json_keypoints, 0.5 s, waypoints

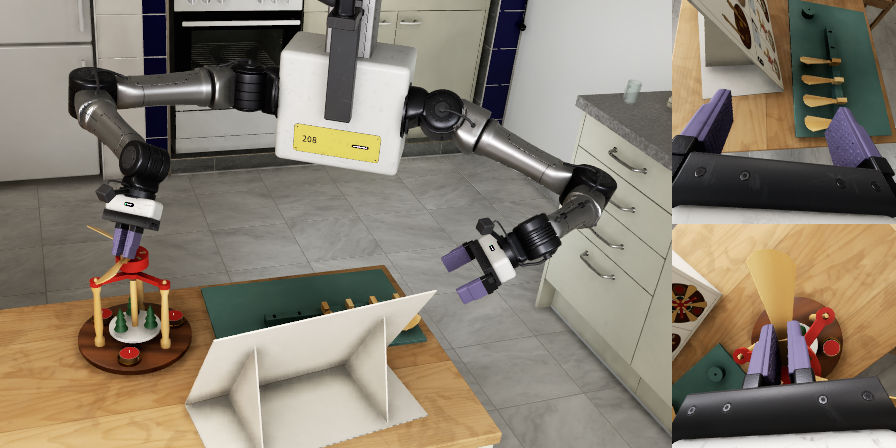R 630 -305 236, 57 -3 -82, -5 -100 0, 11. L 485 322 212, 27 -79 -55, -93 -35 5, 94. Base. Camera 1898 264 1101, -86 -12 -50, -18 98 9
{"right": {"points": [561.2, -301.7, 333.9, 630.9, -289.9, 235.7, 629.4, -320.9, 235.8]}, "left": {"points": [452.6, 417.4, 277.3, 431.9, 302.2, 214.4, 538.5, 342.3, 209.2]}, "base": [0.0, 0.0, 0.000]}

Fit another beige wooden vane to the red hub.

{"right": {"points": [564.5, -288.8, 334.7, 632.7, -305.8, 236.6, 621.8, -329.5, 236.6]}, "left": {"points": [452.6, 417.6, 277.6, 432.0, 302.5, 214.6, 538.5, 342.6, 209.5]}, "base": [0.1, 0.1, 0.000]}
